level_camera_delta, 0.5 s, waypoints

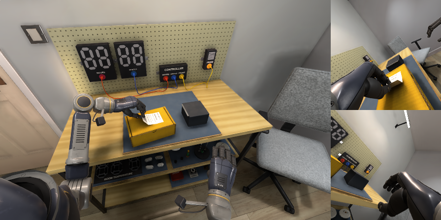R 185 469 275, 27 53 80, 17 -85 50, 39, tips 15 20 125, 21 74 125, 4 74 125, -13 74 122, -28 76 109. L -110 432 463, 46 87 19, -77 50 -39, 0, tips 15 -40 124, 21 -51 126, 4 -53 124, -12 -54 121, -28 -50 109. Base. Head 17 41. Camera 561, 0 65 76, 100 0 0

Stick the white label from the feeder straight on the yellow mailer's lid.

R500500500500500500501t500500500i500500500m500500500r500500500l501500500 L491517496500500500500t501489496i499506498m500502499r500500500l500500500 B500500500
